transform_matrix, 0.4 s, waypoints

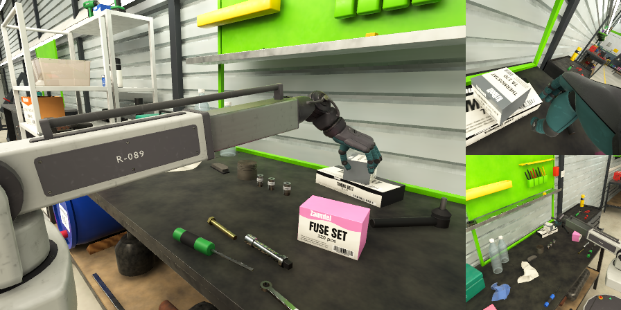R 863 -215 118, 30 -1 -95, 37 -92 13, 43, tips 15 16 122, 21 74 123, 4 75 123, -13 76 119, -28 78 107. Camera 57 -511 344, 67 70 -24, 72 -69 0
matrix: 0.876 0.374 0.303 0.863 0.396 -0.918 -0.010 -0.215 0.275 0.128 -0.953 0.118; gripper: 0.043; thumb: 0.015 0.016 0.122; index: 0.021 0.074 0.123; middle: 0.004 0.075 0.123; ring: -0.013 0.076 0.119; little: -0.028 0.078 0.107

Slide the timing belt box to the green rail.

matrix: 0.556 0.789 0.260 0.899 0.811 -0.584 0.039 -0.289 0.183 0.189 -0.965 0.107; gripper: 0.038; thumb: 0.015 0.020 0.122; index: 0.020 0.075 0.123; middle: 0.004 0.075 0.122; little: -0.028 0.077 0.107
